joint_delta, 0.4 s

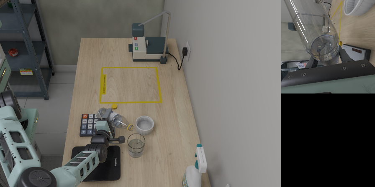R joints 64 80 52 128 53 26 89, 617 -7 112, 26 95 -18, 24 -24 -94, 58. Torso joints 797. Camera 661 -760 1107, 7 67 -74, 100 -6 5

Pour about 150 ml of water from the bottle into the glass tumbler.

R505493509506498477479496
